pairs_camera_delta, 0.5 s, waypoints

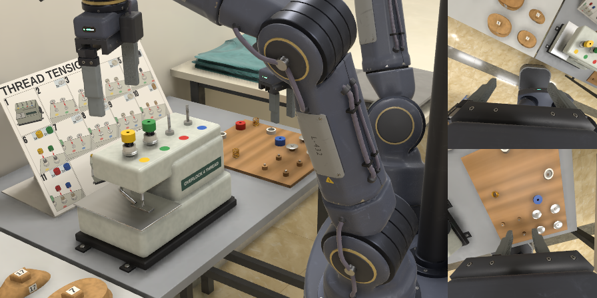R 137 -80 1738, 3 90 43, 76 -30 58, 40. L -154 -81 1051, 3 90 43, 28 -42 86, 110. Base. Camera 808, -3 -90 -43

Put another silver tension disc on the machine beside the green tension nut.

R: position x=+30 y=+36 z=+66 rotation rx=+0.2 ry=-12.1 rz=-5.6 | L: position x=+0 y=+0 z=+0 | base forward=+0 left=+0 turn_left=+0.0
